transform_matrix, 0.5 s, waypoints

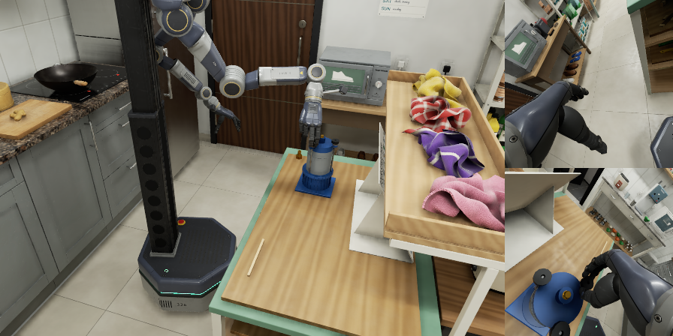R 558 -248 1031, 1 0 -100, -14 -99 0, 19, tips 16 29 124, 24 62 125, 7 63 126, -10 41 59, -21 39 53. L 191 289 797, 0 0 -100, -96 -29 0, 96, tips 15 12 123, 21 -106 124, 4 -106 125, -13 -107 122, -28 -104 102. Base. Camera 370 -1439 1655, -2 85 -53, 100 4 2
right matrix: 0.991 -0.136 0.012 0.558 -0.136 -0.991 0.002 -0.248 0.012 -0.004 -1.000 1.031; gripper: 0.019; thumb: 0.016 0.029 0.124; index: 0.024 0.062 0.125; middle: 0.007 0.063 0.126; ring: -0.010 0.041 0.059; little: -0.021 0.039 0.053
left matrix: 0.295 -0.956 -0.001 0.191 -0.956 -0.295 -0.001 0.289 0.001 0.001 -1.000 0.797; gripper: 0.096; thumb: 0.015 0.012 0.123; index: 0.021 -0.106 0.124; middle: 0.004 -0.106 0.125; ring: -0.013 -0.107 0.122; little: -0.028 -0.104 0.102
base: 0.000 0.000 0.000

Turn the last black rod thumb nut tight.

right matrix: 0.837 -0.547 0.000 0.556 -0.547 -0.837 0.000 -0.248 0.000 0.000 -1.000 1.030; gripper: 0.005; thumb: 0.016 0.030 0.124; index: 0.025 0.062 0.125; middle: 0.007 0.064 0.126; ring: -0.010 0.041 0.058
left matrix: 0.295 -0.956 0.000 0.191 -0.956 -0.295 -0.002 0.289 0.002 0.000 -1.000 0.797
